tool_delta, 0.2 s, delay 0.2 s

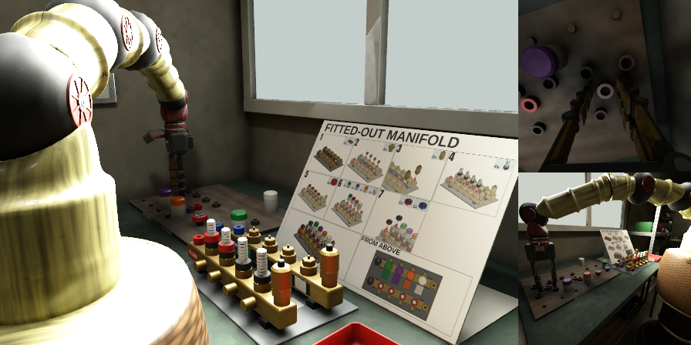R -248 330 1226, 0 100 0, -36 0 93, 39. Base. Camera 1215, -1 22 97, 100 3 0

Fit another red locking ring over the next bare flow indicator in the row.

R500501504500500500500 B500500500
